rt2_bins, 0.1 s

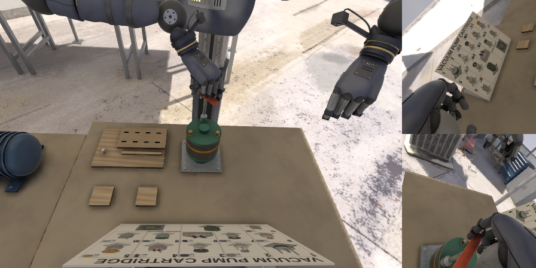R 357 63 1083, 0 0 -100, 34 94 0, 37, tips 8 10 124, 17 82 125, 6 44 72, -10 41 64, -22 40 58. L 418 370 1150, 1 -1 -100, -91 42 -1, 15, tips 17 -26 106, 17 -68 108, 7 -44 74, -10 -40 66, -21 -39 59. Base. Camera 865 143 1490, -65 -11 -75, -23 97 6

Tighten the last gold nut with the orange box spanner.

0 128 129 128 128 128 108 152 128 128 128 128 128 128 128 128 128 128 128 128 128 128 128 128 128 128 128 128 128 215 128 128 128 128 128 128 128 128 128 128 128 128 128 128 128 128 128 128
